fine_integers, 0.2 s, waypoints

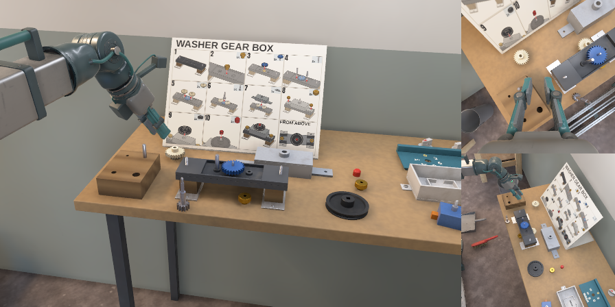R 725 -216 131, 46 -29 -84, -53 -85 1, 22. Camera -53 -495 507, 87 13 -47, 16 -99 2
72533,-21576,13125,27614,-7858,8057,2249

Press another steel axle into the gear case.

73469,-17027,12725,27934,-7333,8186,2250
